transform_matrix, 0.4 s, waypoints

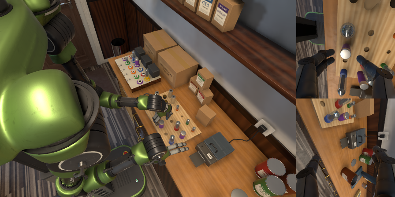R 362 -249 206, 68 -7 -73, 73 -8 68, 126, tips 0 -75 146, 12 74 147, -12 74 147. L 437 -17 105, -6 0 -100, 100 1 -6, 54, tips 0 36 145, 12 -35 146, -12 -35 147. Base. Camera 160 -416 996, 25 53 -81, 90 -44 -2
right matrix: 0.102 0.730 0.676 0.362 0.995 -0.076 -0.069 -0.249 0.001 0.679 -0.734 0.206; gripper: 0.126; thumb: 0.000 -0.075 0.146; index: 0.012 0.074 0.147; middle: -0.012 0.074 0.147
left matrix: -0.010 0.998 -0.058 0.437 1.000 0.010 -0.001 -0.017 -0.001 -0.058 -0.998 0.105; gripper: 0.054; thumb: 0.000 0.036 0.145; index: 0.012 -0.035 0.146; middle: -0.012 -0.035 0.147
base: 0.000 0.000 0.000

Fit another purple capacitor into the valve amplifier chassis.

right matrix: 0.102 0.730 0.675 0.362 0.995 -0.076 -0.069 -0.249 0.001 0.679 -0.734 0.206
left matrix: -0.010 0.998 -0.058 0.437 1.000 0.010 -0.001 -0.017 -0.001 -0.058 -0.998 0.094; gripper: 0.044; thumb: 0.000 0.032 0.145; index: 0.012 -0.031 0.146; middle: -0.012 -0.030 0.147
